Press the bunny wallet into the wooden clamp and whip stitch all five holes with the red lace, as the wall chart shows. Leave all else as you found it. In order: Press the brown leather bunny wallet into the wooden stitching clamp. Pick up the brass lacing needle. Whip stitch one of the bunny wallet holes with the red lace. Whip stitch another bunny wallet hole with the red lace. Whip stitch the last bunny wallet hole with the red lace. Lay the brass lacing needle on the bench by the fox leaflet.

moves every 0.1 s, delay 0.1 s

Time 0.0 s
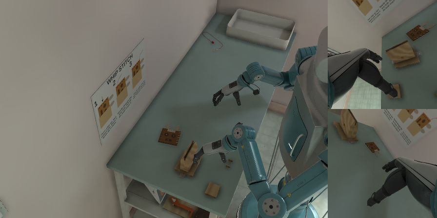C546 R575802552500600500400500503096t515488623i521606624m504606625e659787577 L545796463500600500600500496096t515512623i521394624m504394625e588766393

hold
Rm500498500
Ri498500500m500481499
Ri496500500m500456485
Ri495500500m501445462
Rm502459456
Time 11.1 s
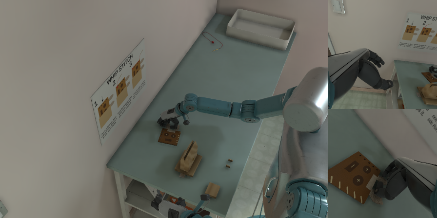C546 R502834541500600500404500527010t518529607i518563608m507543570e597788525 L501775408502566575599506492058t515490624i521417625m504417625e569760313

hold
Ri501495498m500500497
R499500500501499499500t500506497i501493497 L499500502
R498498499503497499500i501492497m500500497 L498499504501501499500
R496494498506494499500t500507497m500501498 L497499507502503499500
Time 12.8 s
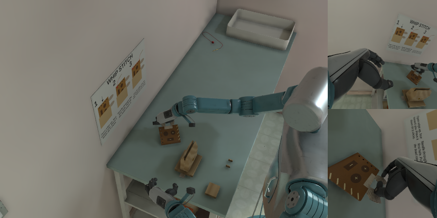C546 R495817535486587548404499473009t519529607i518563609m507545563e595784529 L497774423520553582597501476058t515490624i521417625m504417625e559770326

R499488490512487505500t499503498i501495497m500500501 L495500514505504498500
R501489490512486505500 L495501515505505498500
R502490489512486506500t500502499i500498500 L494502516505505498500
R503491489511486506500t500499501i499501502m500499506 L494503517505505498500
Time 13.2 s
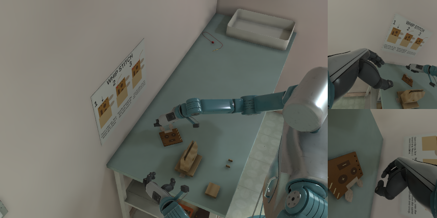C546 R494812531470576558411499454004t518533605i519558606m507545564e598784531 L495773429527547584595500469058t515490624i521417625m504417625e555773332

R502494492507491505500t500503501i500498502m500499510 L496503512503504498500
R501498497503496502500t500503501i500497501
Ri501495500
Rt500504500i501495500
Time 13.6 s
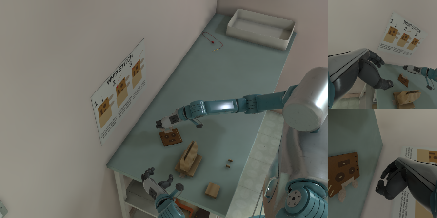C546 R495809529459569560417499445000t518535606i519556608m507544573e601785534 L494774433532543584594499465058t515490624i521417625m504417625e553776337

Ri500496500
R500501500499500499500t500495500i499510500
R500502501497501498500t499488501i497517500 L500500500
R500504503493503497500t499488500i498517500
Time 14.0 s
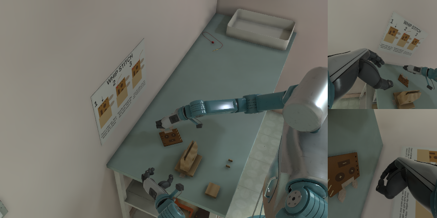C546 R495810529460570560417500445001t518535606i519557608m507544574e601784534 L494774433532543584594499465058t515490624i521417625m504417625e553776337

R499506505489504495500t499491501
R499509506486505493500t500495500
R499510506485505492500
R499510506485505492500
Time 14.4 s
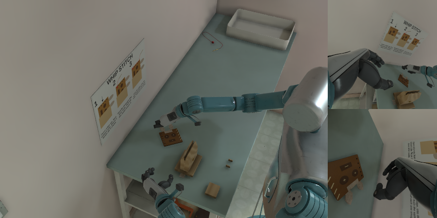C546 R495813530469581549413498450018t517524607i517570608m507544574e599783534 L494774433532543584594499465058t515490624i521417625m504417625e553776337

R499510507485506492500
R499510507484506493500
R499511507484506493500
R499511507484505492500
